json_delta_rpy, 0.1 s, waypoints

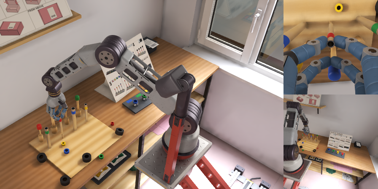R 859 231 175, 0 -1 -100, 9 100 0, 6, tips 18 -11 146, 18 11 146, -18 5 144, -18 -5 144. Base. Camera -217 962 1425, 45 -61 -65, -77 -64 6

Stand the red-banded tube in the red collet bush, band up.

{"arm": {"position": {"x": -0.1, "y": 0.0, "z": 5.9}, "rotation": {"roll": 0.2, "pitch": 0.1, "yaw": 0.0}, "grip": 0.00, "thumb": {"thumb_x": 0.0, "thumb_y": 14.6, "thumb_z": -6.9}, "index": {"index_x": 0.0, "index_y": -20.0, "index_z": -9.9}, "middle": {"middle_x": 0.0, "middle_y": -13.6, "middle_z": -6.6}, "ring": {"ring_x": 0.0, "ring_y": 13.5, "ring_z": -6.5}}, "base": {"forward": 0.0, "left": -0.7, "turn_left": 0.0}}
